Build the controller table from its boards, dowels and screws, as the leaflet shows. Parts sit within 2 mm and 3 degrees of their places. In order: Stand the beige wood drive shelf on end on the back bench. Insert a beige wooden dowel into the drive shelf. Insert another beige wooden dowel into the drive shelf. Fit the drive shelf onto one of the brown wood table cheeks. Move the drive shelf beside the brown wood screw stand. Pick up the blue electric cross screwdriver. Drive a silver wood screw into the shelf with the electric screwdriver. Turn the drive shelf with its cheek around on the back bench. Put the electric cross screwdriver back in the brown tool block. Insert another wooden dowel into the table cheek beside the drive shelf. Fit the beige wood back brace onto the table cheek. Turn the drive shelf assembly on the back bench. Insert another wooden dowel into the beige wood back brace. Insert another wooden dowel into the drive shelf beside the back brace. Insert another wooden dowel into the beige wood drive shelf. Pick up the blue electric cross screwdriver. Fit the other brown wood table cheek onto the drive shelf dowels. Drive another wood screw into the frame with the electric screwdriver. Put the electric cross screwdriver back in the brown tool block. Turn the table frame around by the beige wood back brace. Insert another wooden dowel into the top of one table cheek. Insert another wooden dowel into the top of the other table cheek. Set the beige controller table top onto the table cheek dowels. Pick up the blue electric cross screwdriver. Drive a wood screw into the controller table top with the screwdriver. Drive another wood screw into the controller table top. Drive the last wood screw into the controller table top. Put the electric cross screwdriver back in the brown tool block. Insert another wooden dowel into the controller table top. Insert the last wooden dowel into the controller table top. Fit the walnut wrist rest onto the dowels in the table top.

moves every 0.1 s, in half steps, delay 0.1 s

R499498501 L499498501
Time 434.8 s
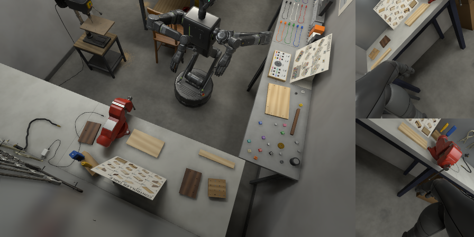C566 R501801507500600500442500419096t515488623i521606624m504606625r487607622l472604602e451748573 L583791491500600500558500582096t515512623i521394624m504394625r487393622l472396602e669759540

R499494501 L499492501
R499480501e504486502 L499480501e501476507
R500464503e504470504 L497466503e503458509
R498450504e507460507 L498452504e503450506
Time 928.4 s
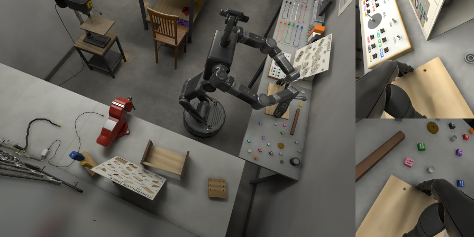C566 R713839422520593530465535413096t515488623i522611622m504613623r488613620l472604602e639772405 L729839473499593464479465409096t515512623i521389622m505387624r488387620l472396602e677768528

Ri499491503m500488503r500489503 Li500508503m499512503r500511503
Ri499490503m500487503r500488504 L491498484i500509503m499513502r500512503
Ri499490503m500486503r500487504 Li500509503m499514502r500513504
Ri500490503m500485503r500487504 Li500510503m499514502r500513504
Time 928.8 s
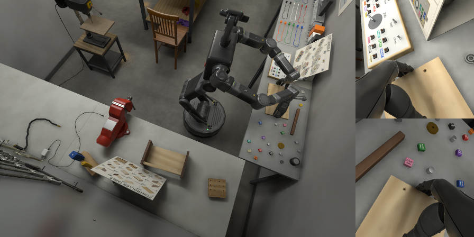C566 R713839422519594530465535413096t515488623i521609622m504612624r488612620l472604602e639772405 L729839473499594465480465408096t515512623i521390623m504388624r488388620l472396602e677768528

R504498521i500490503m500485503r500486503 Lm499514503r500513504
R504486521i500489503m501484503r500486503 L489484480i500510504m499515503r500514504
R504470524i499487504m501484503r500485503 L489468480m499515503
R504456524i499486504m500484502 L489456480i499510503m499516502r500515503
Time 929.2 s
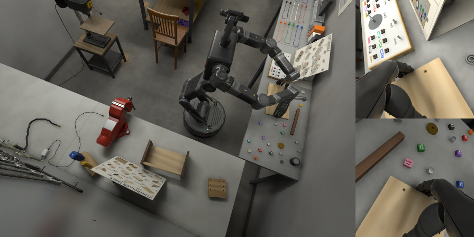C566 R713839421519594529465534413096t515488623i522607623m504610625r488610620l472604602e639772405 L729839473499594465480465408096t515512623i521392623m504390624r488390621l472396602e677768528

R501452527i499485504m500484502r500485504 L486452480m499517502
R496446528m500484502 L481448480i499511503r500516503
R494442531m500484502e506472494 L478444482m500517502
R488434534 L471434484m500518502r500516504
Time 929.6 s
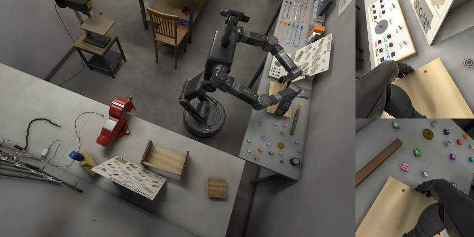C566 R712831421519594529465535413096t515488623i522606624m505608625r488608621l472604602e638768402 L729830474500594465480466408096t515512623i521393624m504391625r488391621l472396602e679764531

R484426535i498486503m500484502r499485503 L466424485e507464519
R479420539 L462420489i500511503m499518502r500516504e507460521
R478418538m499483502 L461420488m499519502r500517504e505462514
R478418538 L461420488e502464517
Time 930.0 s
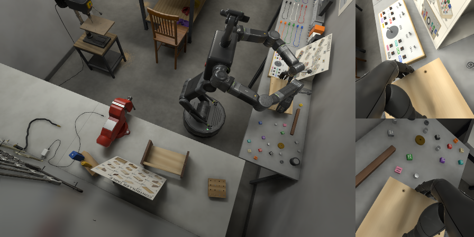C566 R709817423520594529465534413096t515488623i521605624m504607625r487608621l472604602e637762397 L725817476500594465480466408096t515512623i521393624m504391625r488391621l472396602e680757537

R478420538r500485503 L461422488i499512503
R478422540e503456497 L462422489493500501500i499513503m499520502r500518504
R478420538m500483501e500436494 L462420489i499514504e498456507
R478420538m500482501r500484503e499426499 L461418488i499515504m500521502e497438506
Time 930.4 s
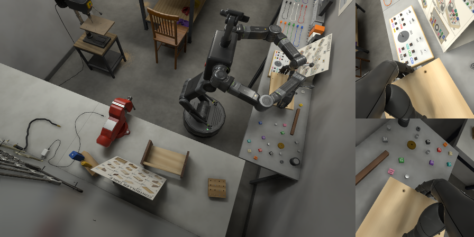C566 R703802425520594529465534413096t515488623i521605624m504608625r487608621l472604602e636754394 L720802478500594465480466408096t515512623i521394624m504392625r488391621l472396602e681750542

R478422538e496426501 L461422488r500519503e494428506
R482432536e496434504 L465432486e491436503
R486446535507498496500e497448508 L471446484491500503500m499521501e493448498
R494470531e500472508 L476470481r500519503e496472496
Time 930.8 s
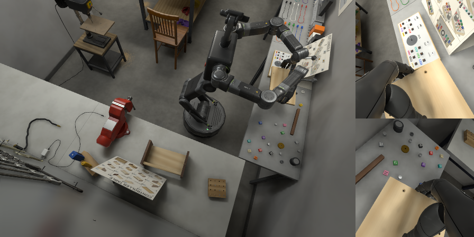C566 R698787427520594529465534413096t515488623i521605624m504608625r487608621l472604602e634739392 L714787481500594465479466408096t515512623i521394624m504392625r488392621l472396602e680736546

R499486528i499486504m500481502r501483503 Lm500522501
R504494527
Rm500480502r500482503 L488496476
Lr500519504
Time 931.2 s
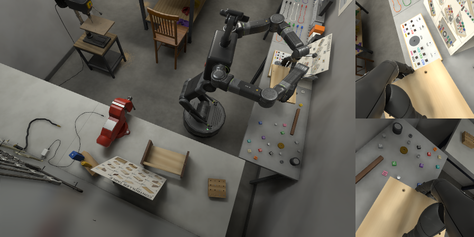C566 R697784428520594529466534412096t515488623i521606624m504608625r488608621l472604602e633735391 L713784481500594465480466408096t515512623i521395624m504393625r488393621l472396602e679732547

Rm500479501
Ri500485503r500481504
Li500514503
Rm500479501 Lm499522501
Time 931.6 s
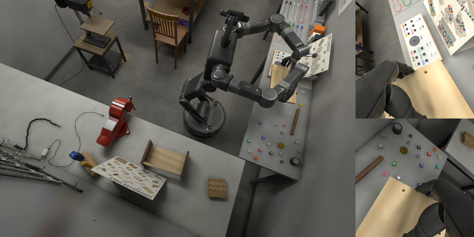C566 R697784428520594529466534412096t515488623i521606624m504608625r488608621l472604602e633735391 L713784481500594465480466408096t515512623i521395624m504393625r488393621l472396602e679732547

Rm500478501 B500498496
Rr500481503 B500495486
Ri499486503 B501491474
R501496521509500497500r500481503 Li499514503m500523501r500520503 B501486464
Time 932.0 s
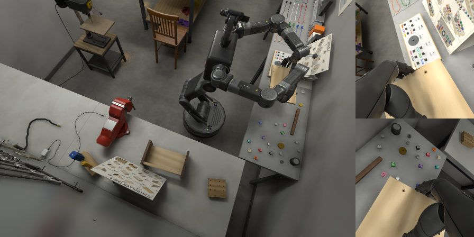C566 R696784426520594528464534413096t515488623i522605624m504607625r488608621l472604602e631735390 L713784479499594465478465409096t515512623i521395624m504393625r488393621l472396602e680732544

R502496520m500478502 B501482454
Rr500481503 B501478444
Ri498487503 B502476437
B501474430
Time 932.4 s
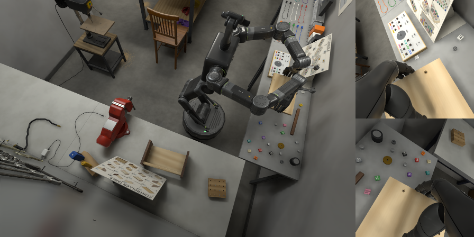C566 R684784403523594526453534419096t515488623i522605624m504607625r488607621l472604602e615735376 L708784453494594465466466412096t515512623i521395624m504393625r488393621l472396602e684732523

B501472425
B501471423
Rr500480504 B501470422
B501471424
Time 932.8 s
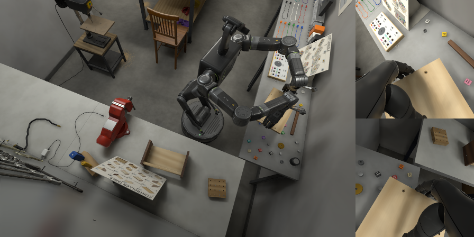C566 R658784371529594520436534431096t515488623i521605624m504607625r488607621l472604602e585735360 L693784414487594468447466422096t515512623i521395624m504393625r488393621l472396602e685732488

B501472425
Rm499477501 B501474430
B501475435
B501478443
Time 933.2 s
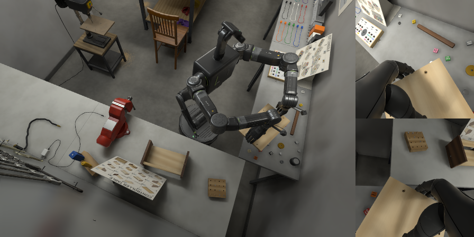C566 R625784344533594513422534447096t515488623i521605624m504607625r488608621l472604602e552735351 L668784379480594472431466436096t515512623i521395624m504393625r488393621l472396602e678732453

Rr500479503 B501482452
B501486463
Lm499523501r499519504 B501490473
Rm500476501 B500495485
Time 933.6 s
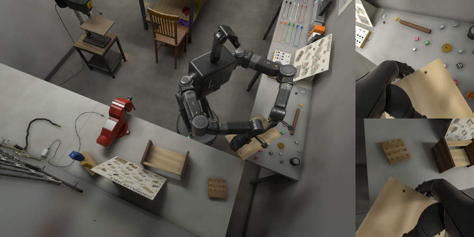C566 R600784331534594508415534459096t515488623i521605624m504607625r487607621l472604602e528735349 L648783359476594475422466447096t515512623i521395624m504393625r488393621l472396602e669732431

Li499513503
hold
Lr500520503
Ri499487503
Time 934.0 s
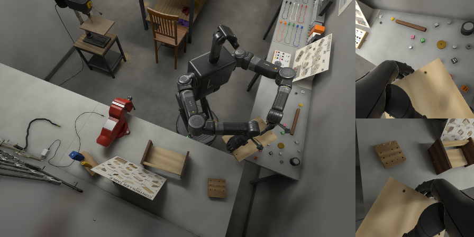C566 R596784330534594507414534462096t515488623i521605624m504607625r487607621l472604602e525735349 L645784357476594475421466449096t515512623i521395624m504393625r487393622l472396602e667732427

Rm500476502 L471496489
hold
Lm500524501
Ri500487503 Lm500524502
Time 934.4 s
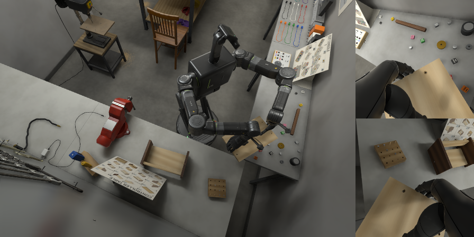C566 R596784330534594507414534461096t515488623i521605624m504607625r487607622l472604602e525735349 L645784357475594475421466449096t515512623i521395624m504393625r487393622l472396602e667732427

Lr501520503
hold
Rm500476501
hold
Ri499487503 Lm500524501
B500498496
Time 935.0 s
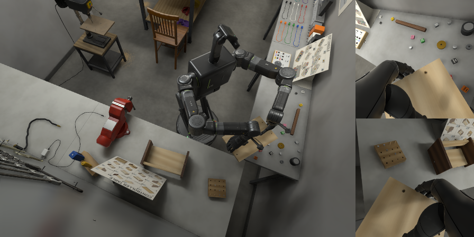C566 R596784330534594507414534462096t515488623i521605624m504607625r487607622l472604602e525735349 L645784357475594475421466449096t515512623i521395624m504393626r488393622l472396602e667732427

B500495486
Lr500519503 B501491474
B501487464
B501483454
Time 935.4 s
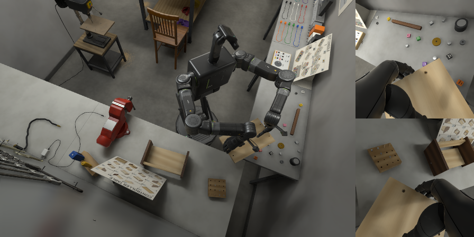C566 R587784327534594505412534466096t515488623i521604624m504607625r487607622l472604602e519735349 L638784351474594476419466453096t515512623i521395624m504393625r488393622l472396602e664732422

B501479444
B501476436
B501475432
B501473426
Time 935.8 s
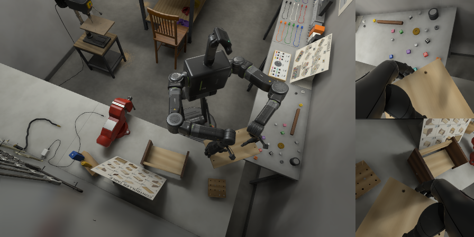C566 R555784319535594499408534482096t515488623i521604624m504607625r487607622l472604602e494735353 L609784334470594482412466468096t516512623i521395624m504393625r488393622l472396602e649732401

Lm500524500 B501472422
B500472422
B500472423
B501472425
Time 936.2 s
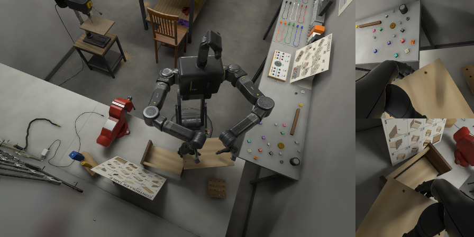C566 R512784317534594491406534504096t515488623i521604624m504607625r487607622l472604602e461735365 L568784320467594489407466490096t516512623i521395624m504394625r488393622l472396602e623732376

Ri498487503m500476500 B501473428
B501476434
B501479442
Ri499487503 B501482450
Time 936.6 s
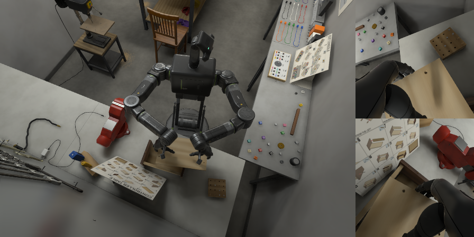C566 R473784325531594484409534524096t515488623i521604624m504606625r487607622l472604602e433735383 L528784315466594496406466509096t516512623i521395624m504394625r488393622l472396602e593732358

Rr500481504 B501485459
Rm500477501 B500489471
Lm499523500 B500493482
hold
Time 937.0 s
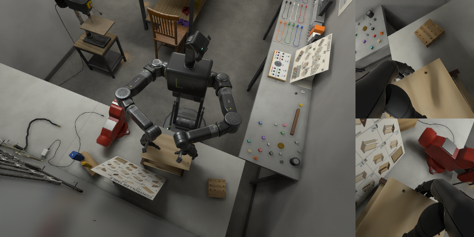C566 R454784333529594481412534534096t515488623i521604624m504606625r487607622l472604602e419735396 L508784317466594500408466520096t516512623i521395624m504394625r488393622l472396602e575732351

Lr499518503
Rr500481503 Lm499523501
hold
hold
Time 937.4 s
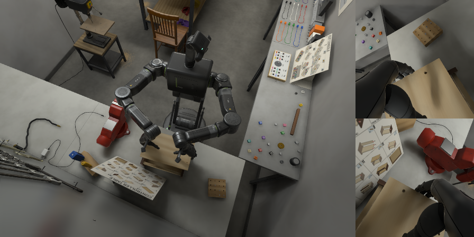C566 R454784333529594481412534534096t515488623i521604624m504606625r487607622l472604602e417735397 L507784317465594500408466520096t516512623i521395624m504394625r487393622l472396602e573732351

hold
hold
Lm500523501r500518502
R530502497 L474502513
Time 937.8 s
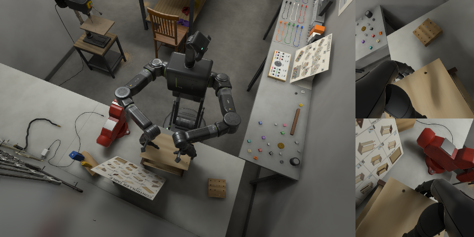C566 R453784333529594481412534534096t515488623i521604624m504606625r487607622l472604602e417735397 L507784317465594500408466521096t516512623i521395624m503394625r487393622l472396602e573732351

R534520495r500481502e510500493 L471520516r501518503
R534538495e512502492 L468540516
R534550495e509514492 L468552516
R533556497 L470556515
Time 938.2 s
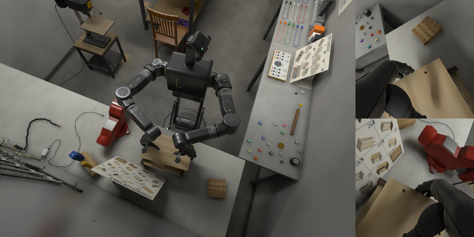C566 R454790333528594481412534534096t515488623i521605624m504607625r487607621l472604602e417735397 L507790317466594500408466520096t516512623i521394624m504393625r488392621l472396602e573734350

R531548495 L471548516501498510500m500525502
R533534497496498490500 L470536518
R533514497 L471514516r500520504
Rr500480504 L471502516
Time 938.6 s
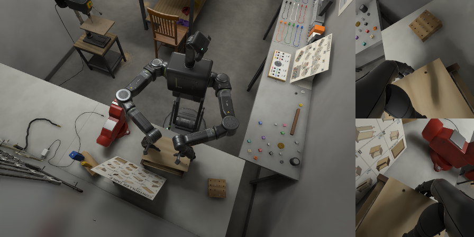C566 R454799333529594481412534534096t515488623i521605624m504607625r487607621l472604602e417740397 L507799317466594499408466520096t516512623i521394624m504392625r488392621l472396602e573740350

R533496497
Lm500526501
Lr500521504
hold
Ri500486503m500476501 Lm499527501
Lr500522504
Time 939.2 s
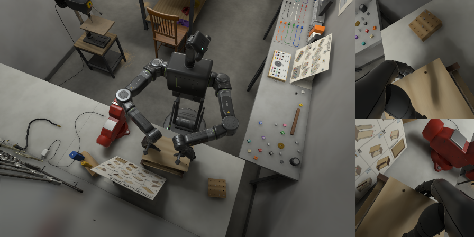C566 R454800333529594481412534534096t515488623i521605624m504607625r487607621l472604602e417740397 L507800317466594499408466520096t516512623i521394624m504392625r488392621l472396602e573740349

hold
hold
Rm500475501
Ri499486503 Lm500528501
hold
Lr499522504
Lr499523504
Lm499528500
Ri498487503r500479504 Lr500523504
Lm500528500
Lm500528500
Rr500479503
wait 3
Rr500479503
Rm499474501
hold
Lr501523503
Lm500528500
Rm500474502
Ri499486503
